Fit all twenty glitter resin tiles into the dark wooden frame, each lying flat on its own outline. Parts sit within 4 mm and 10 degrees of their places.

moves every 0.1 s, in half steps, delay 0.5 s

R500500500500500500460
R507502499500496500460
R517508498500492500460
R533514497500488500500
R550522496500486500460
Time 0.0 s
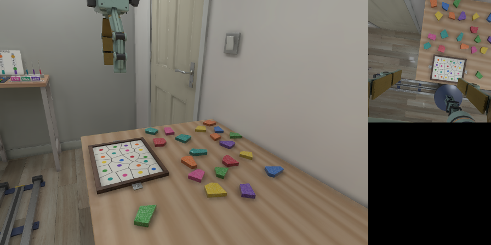C522 R444522413500600500549500413176e408359332

R570528494500484500460
R585536493500482500460
R594540491501482499460
R600542491500484497460
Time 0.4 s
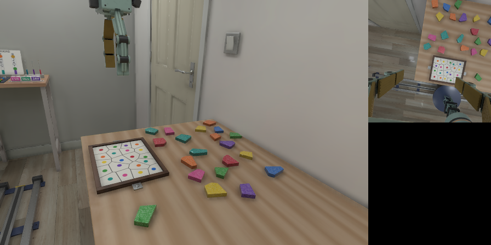C522 R448524413500600500554500416150e410361333

R601542490500484497460
R604544493502482496466
R604542490502482496500
R602542491502482496500
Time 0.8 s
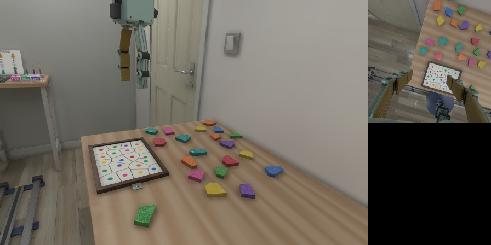C522 R466531411499600500565501424103e422366337

R602542491502484496500
R602542491502484496500
R602542491502482496500
R602544491500482494500
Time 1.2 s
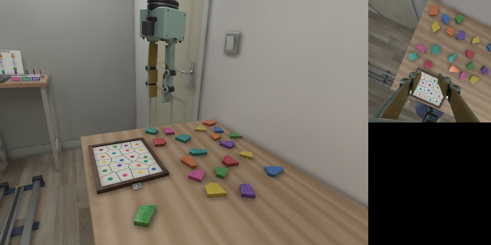C522 R485539409498600500573501432054e433373340

R602544491500484494500
R602542491502484496500
R604544490502482496500
R602542491502482496500
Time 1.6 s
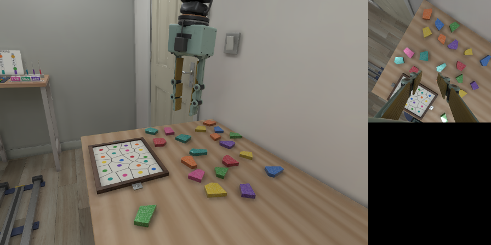C522 R507548407498600500581502442054e448383342

R601542493502482496500
R598542492500482494500
R587538492502484493500
R573532494503484494500
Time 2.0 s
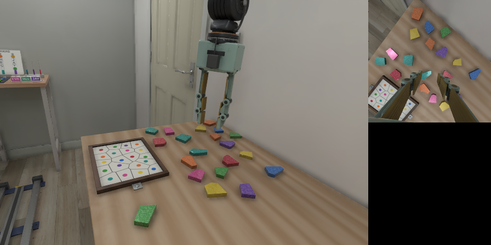C522 R532559405498600499589502455054e467399343

R555522496502484496500
R538514498502486496500
R520510501502492496500
R507506502
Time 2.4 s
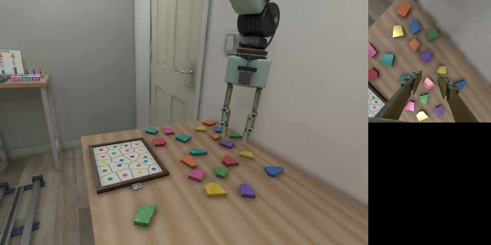C522 R550567403498600499594502466054e477410343

hold
R500500500500500497500
R500498500
hold
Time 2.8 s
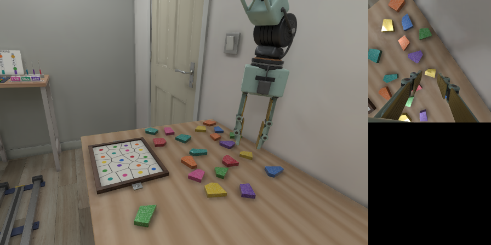C522 R561571402498600500597502477054e486420342

hold
hold
hold
hold
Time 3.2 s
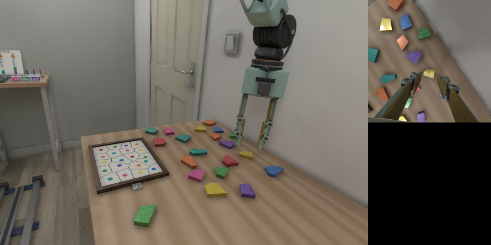C522 R562572402500600500597500477054e485420343

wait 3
R497510500
R496520498
R496528498
R497528500
R497526500
R500524500
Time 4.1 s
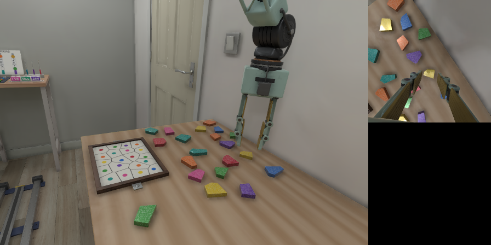C522 R562572402500600500597500477054e485420343

R500516500
R500510500
hold
hold
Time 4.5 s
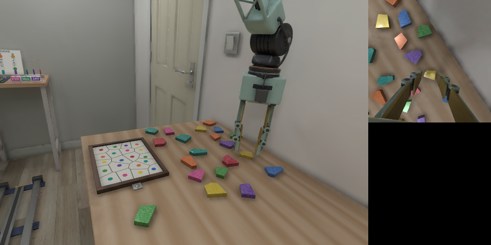C522 R561578402500600500597500477054e486422344

R500500500
R500500500500500500485
hold
hold
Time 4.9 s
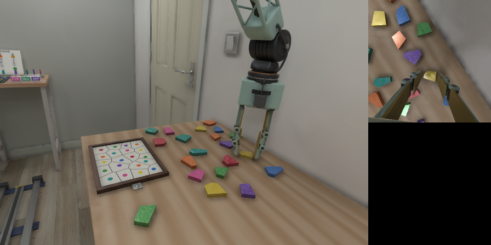C522 R561581402500600500597500477054e487424344

hold
hold
R500490500
R497478500500502500500
R493462498500510500500
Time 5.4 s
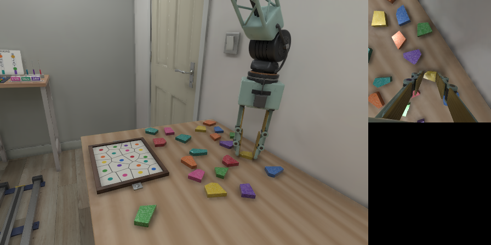C522 R561581402500600500597500477042e487424344

R485452498500520500500
R471450494499530501500
R459458491499536501500
R447472489499538501500
R436480485497538503500
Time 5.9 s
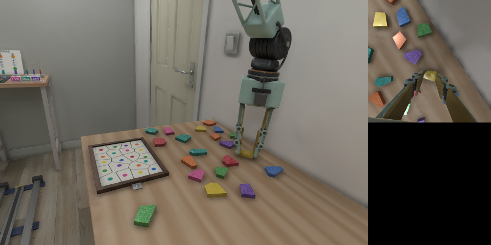C522 R561579402500600500597500476042e486423344

R431490484499538501500
R430498482500538503500
R429500483498538504500
R427498485498538504500
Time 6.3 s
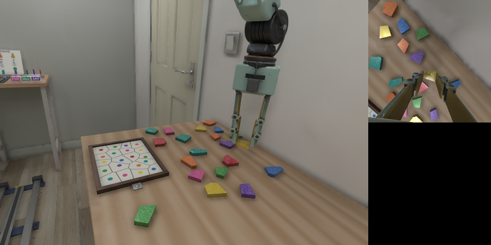C522 R555569401501600501590499456042e481413342

R427500485498538504500
R429498483500538503500
R429500483498538504500
R429500483498538504500
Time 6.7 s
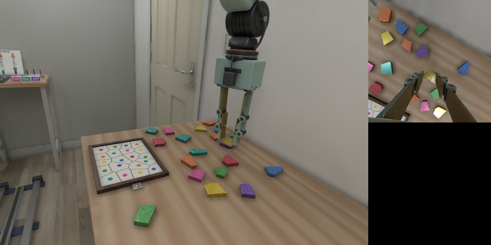C522 R540567397502600501573499432042e473402340

R429500483500538503500
R427500485499538501500
R427498485497538503500
R429500483498538504500
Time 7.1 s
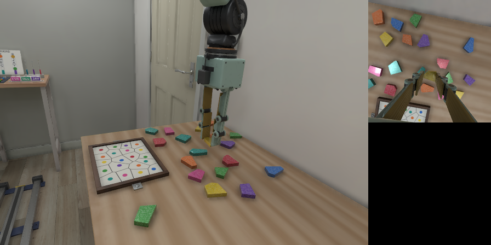C522 R522566394501600501547500412042e463393340

R429500483500536503500
R429500483500538503500
R429500483498538504500
R429498483498538504500
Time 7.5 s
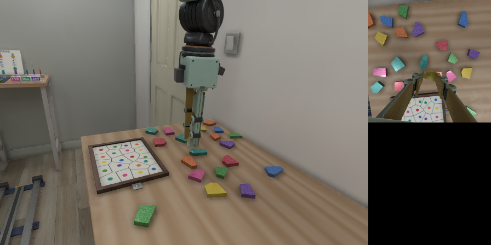C522 R509566391501600501523500403042e457388340

R429500483500538503500
R427500485500538503500
R427500485500538503500
R427500485498538504500
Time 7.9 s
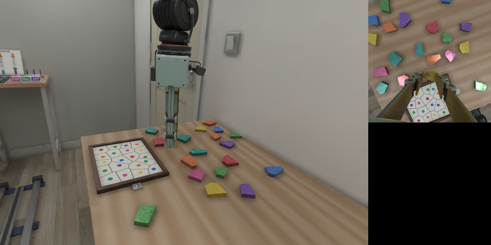C522 R491566387501600501490501400042e447381340

R429498483497538503500
R429500483500536503500
R431506484500536503500
R436512485500538503500
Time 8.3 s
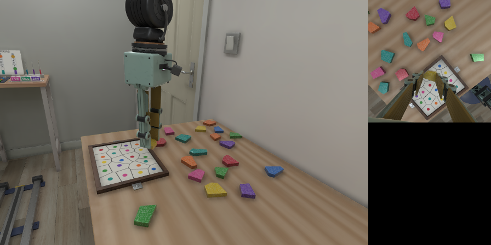C522 R477566384501600501465501406042e441378340

R444518489498538504500
R452524489498538504500
R466526493500532503500
R479524495501526501500
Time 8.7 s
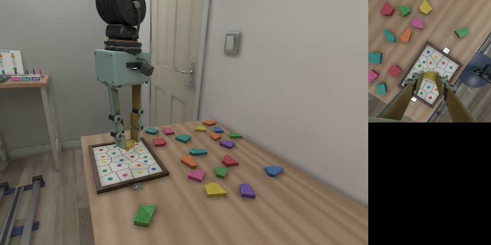C522 R461566380501600500440501420042e433374341

R492516497500514500500
R499510499
hold
hold
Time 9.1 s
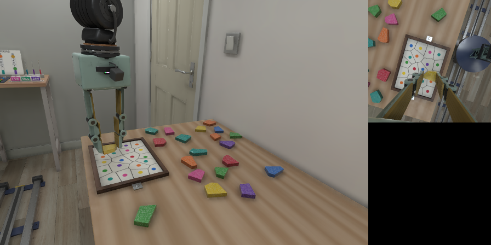C522 R449570377501600500419500441042e428374344

hold
hold
hold
hold
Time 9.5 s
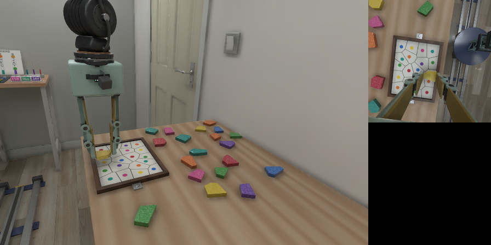C522 R446574377500600500413500451042e428376348

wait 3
R499506501500502500500
R499514501
R499520499
R499520499
R499516499
R499510499500500500510
R499504499500500500505
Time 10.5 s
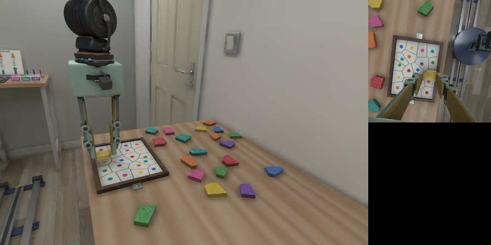C522 R446574377500600500413500451042e428377348

hold
hold
R500498500
R500490500
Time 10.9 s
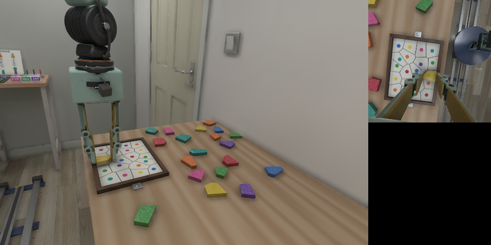C522 R446579377500600500413500451042e430380351

R501480501500498500500
R510468508500490500500
R519462515500482500514
R534464526500474500500
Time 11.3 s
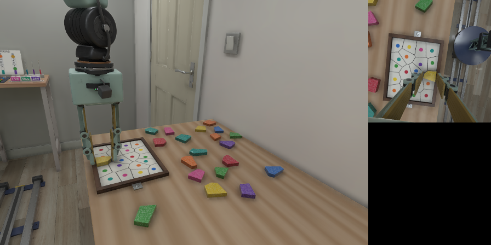C522 R446579376500600500413500451048e430380351

R549470539500468500500
R565480552499466501500
R573486561500468500500
R581494567501468499500
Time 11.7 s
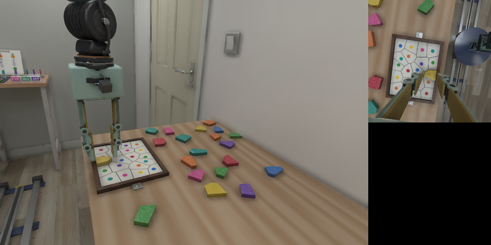C522 R447574378500600500415500447048e428376347

R586498568501466499500
R587502570501466499500
R587502570503466497500
R586500568503468497500
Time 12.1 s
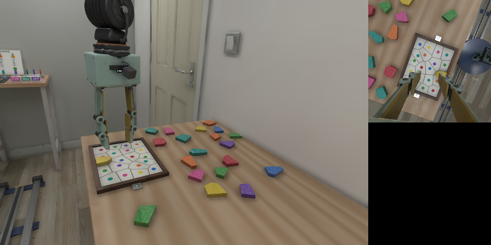C522 R459568387499600499430499428062e432377346

R586500568503468497500
R587502567504466496500
R587504567504466496500
R587502570504468496500
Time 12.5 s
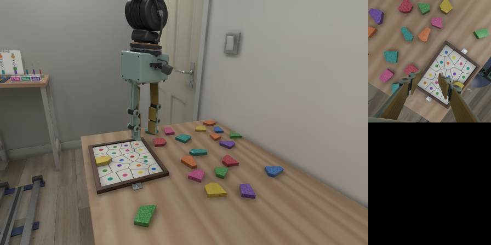C522 R475567400498600499448498415062e439383349

R585502571503468494500
R587502570503466494500
R587502570504466496500
R587504570504466496500
